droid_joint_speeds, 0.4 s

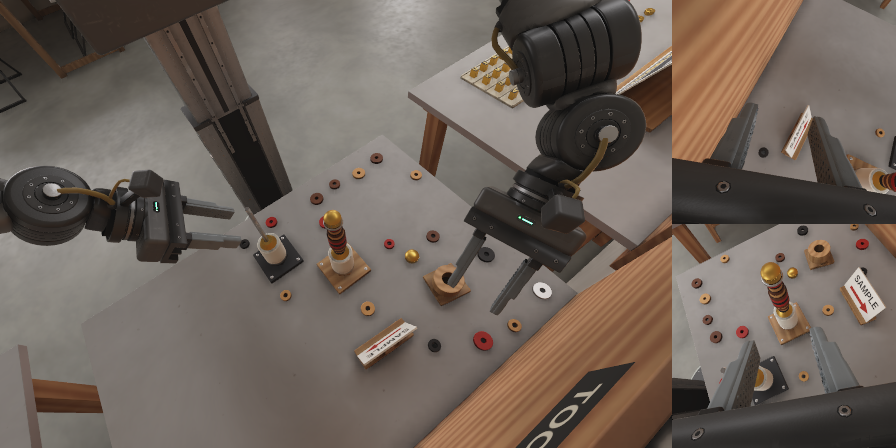R joints 85 53 -112 121 -25 -4 -108, 458 -153 348, 17 68 -71, 97 -25 0, 47. L joints 84 8 -117 35 -24 43 -109, 753 67 347, 19 -68 -71, -96 -26 0, 47. Torso joints 927. Base. Camera 788 -123 756, -48 22 -85, 57 81 -11

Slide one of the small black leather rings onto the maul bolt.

[0.00, 0.00, 0.01, 0.00, -0.01, 0.01, 0.01, 0.58, 0.02, 0.02, -0.08, 0.06, 0.11, 0.00, 0.11, 0.58, -0.022, 0.000, 0.000, 0.000]
